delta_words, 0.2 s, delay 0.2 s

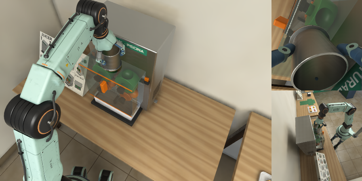R -102 601 572, 11 97 23, 50 -26 83, 80, tips 0 -49 146, 41 23 146, -42 23 146. Base. Camera 1095, 2 84 54, 100 -2 0

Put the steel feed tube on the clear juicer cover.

R right 8 down 16 away 7 tipleft 2 close 15t500521496i462485487m538486487
